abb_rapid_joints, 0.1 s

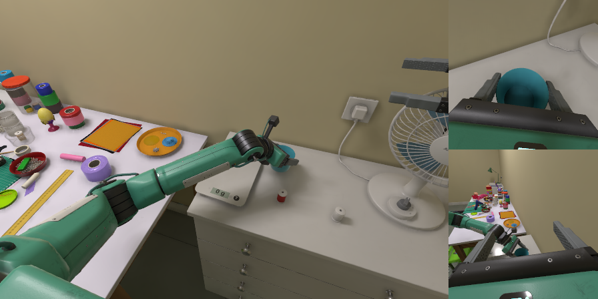R joints 52 32 -17 94 102 -69 132, 675 -167 406, 29 94 -15, 94 -26 22, 110. L joints 48 23 -55 87 -142 46 15, 750 25 72, 65 -50 -58, -61 -79 0, 82. Torso joints 627. Camera 135 27 624, 69 25 -68, 33 -94 0
T_ROB_R: MoveAbsJ [52.0,31.9,-16.6,94.4,102.3,-69.3,131.7], vmax, fine, tool0;
T_ROB_R: g_MoveTo 110.0;
T_ROB_L: MoveAbsJ [47.8,23.2,-55.5,87.0,-142.1,45.8,14.9], vmax, fine, tool0;
T_ROB_L: g_MoveTo 82.1;
Set_torso [627.4];

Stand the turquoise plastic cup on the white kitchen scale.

T_ROB_R: MoveAbsJ [52.1,31.9,-16.7,94.4,102.3,-69.3,131.8], vmax, fine, tool0;
T_ROB_L: MoveAbsJ [47.8,27.2,-54.3,93.2,-143.2,49.5,19.2], vmax, fine, tool0;
T_ROB_L: g_MoveTo 80.5;
